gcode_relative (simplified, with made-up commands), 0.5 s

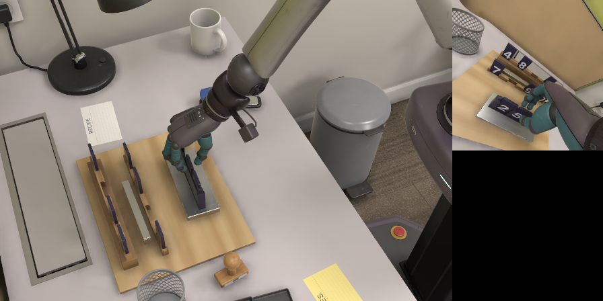R 550 -166 91, 2 -4 -100, 100 2 2, 17, tips 15 30 125, 24 62 126, 6 63 125, -10 42 58, -22 41 53. Base. Camera 674 536 1006, -17 -60 -78, -96 27 1

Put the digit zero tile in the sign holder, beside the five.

G91 G1 X6.2 Y-3.7 Z15.7 A0.0 B0.0 C0.0 S21.2
M100 (ring) 0.1 -0.4 4.8
M100 (little) 0.1 -0.5 3.4
